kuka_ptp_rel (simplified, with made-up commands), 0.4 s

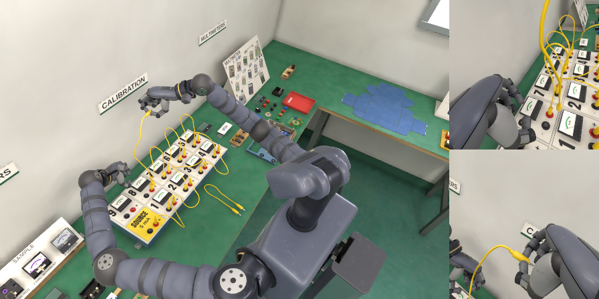R joints 79 18 -40 82 59 -70 25, 672 -10 449, 22 44 -87, 83 39 40, 0, tips 18 36 106, 19 56 107, 6 45 62, -10 43 56, -22 42 51. L joints 75 30 -75 58 111 -56 -11, 672 106 181, -26 -42 -87, -82 57 -3, 12, tips 17 -28 107, 17 -67 108, 6 -44 74, -10 -40 66, -22 -39 59. Torso joints 717. Base. Camera -19 473 1178, 40 -55 -73, -75 -66 9

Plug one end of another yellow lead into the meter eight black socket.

R: PTP_REL {A1 7.94, A2 -0.99, A3 2.03, A4 0.19, A5 -1.96, A6 -3.07, A7 2.81}
L: PTP_REL {A1 7.72, A2 2.97, A3 1.31, A4 5.80, A5 -0.88, A6 -6.44, A7 8.94}
L: GRIP(12.4)
SET_torso({t1 -1.0})
